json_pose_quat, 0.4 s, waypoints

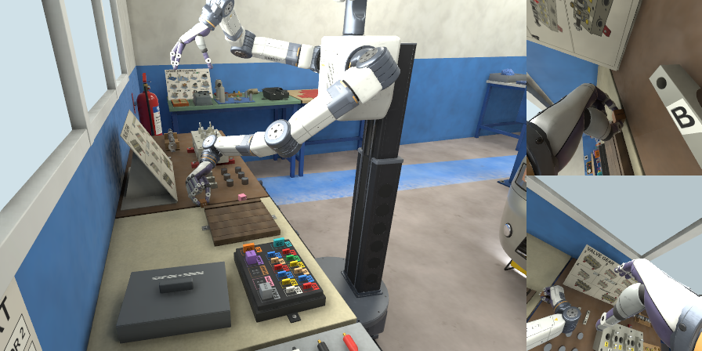R 595 -63 1261, 0 0 -100, 100 0 0, 96, tips 15 -12 123, 21 106 124, 4 106 125, -13 107 122, -28 104 102. L 599 87 819, -22 67 -70, -95 -31 0, 7, tips 15 -31 124, 17 -62 125, 6 -43 68, -9 -40 61, -21 -40 55. Base. Camera 579 1133 1352, -17 -90 -39, -98 19 0
{"right": {"position": [0.595, -0.063, 1.261], "rotation": [0.000, 0.707, 0.707, 0.000], "gripper": 0.096, "thumb": [0.015, -0.012, 0.123], "index": [0.021, 0.106, 0.124], "middle": [0.004, 0.106, 0.125], "ring": [-0.013, 0.107, 0.122], "little": [-0.028, 0.104, 0.102]}, "left": {"position": [0.599, 0.087, 0.819], "rotation": [0.226, -0.749, 0.540, 0.311], "gripper": 0.007, "thumb": [0.015, -0.031, 0.124], "index": [0.017, -0.062, 0.125], "middle": [0.006, -0.043, 0.068], "ring": [-0.009, -0.040, 0.061], "little": [-0.021, -0.040, 0.055]}, "base": [0.000, 0.000, 0.000]}

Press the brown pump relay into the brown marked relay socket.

{"left": {"position": [0.599, 0.089, 0.835], "rotation": [0.214, -0.755, 0.545, 0.296], "gripper": 0.000, "thumb": [0.017, -0.051, 0.116], "index": [0.019, -0.041, 0.117], "middle": [0.006, -0.043, 0.065], "ring": [-0.010, -0.041, 0.057], "little": [-0.021, -0.040, 0.053]}}
